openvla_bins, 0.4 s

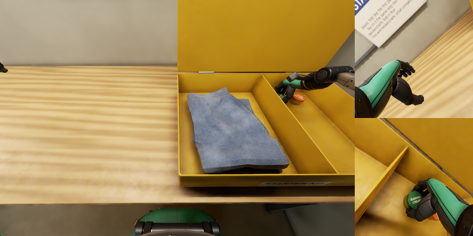R 498 -94 633, 0 65 76, 8 -76 65, 46, tips 15 18 124, 21 78 125, 4 79 125, -12 73 122, -28 75 109. L -539 -110 368, 4 42 90, -17 90 -41, 70, tips 15 -5 124, 21 -89 125, 4 -90 125, -12 -90 122, -28 -92 108. Base. Head 0 42. Camera 1273, 0 -64 -77

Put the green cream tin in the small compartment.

128 129 129 128 128 128 130 127 116 130 128 136 129 128 132 129 128 130 128 128 130 128 128 128 128 128 128 128 185 128 128 128 128 128 128 128 128 128 128 128 128 128 128 128 128 128 128 128 128
